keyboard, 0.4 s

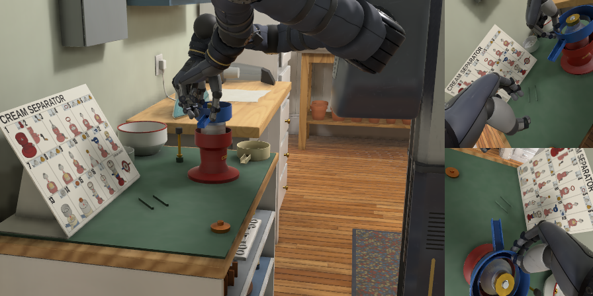R -69 307 1480, 22 96 17, -76 28 -59, 0, tips 15 40 124, 24 53 125, 6 54 125, -10 43 56, -22 42 51. L -45 269 1241, 0 100 0, 79 0 -61, 39, tips 15 -19 124, 23 -74 125, 6 -74 125, -10 -41 66, -21 -40 59. Base. Camera 517, 0 27 96, 100 0 0

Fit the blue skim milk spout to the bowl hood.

R> d1 f22 w1 q1 j1
